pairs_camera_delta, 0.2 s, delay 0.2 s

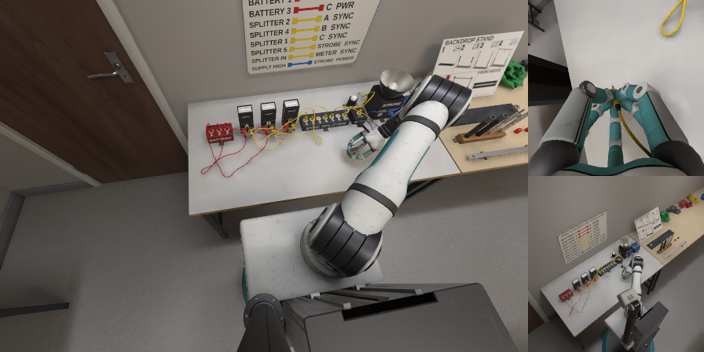R 391 -98 984, -63 52 58, 71 7 70, 6, tips 0 -11 142, 10 -4 141, 7 9 142, -7 8 142, -10 -3 142. Base. Camera 1659, 0 -44 -90

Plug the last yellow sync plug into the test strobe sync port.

position x=+46 y=-24 z=-28 rotation rx=+5.0 ry=+6.7 rz=+20.9 grip=+9 thumb thumb_x=+0 thumb_y=+19 thumb_z=-15 index index_x=-29 index_y=+11 index_z=-26 middle middle_x=-19 middle_y=-25 middle_z=-26 ring ring_x=+19 ring_y=-25 ring_z=-27 little little_x=+29 little_y=+11 little_z=-27 | base forward=+0 left=+0 turn_left=+0.0
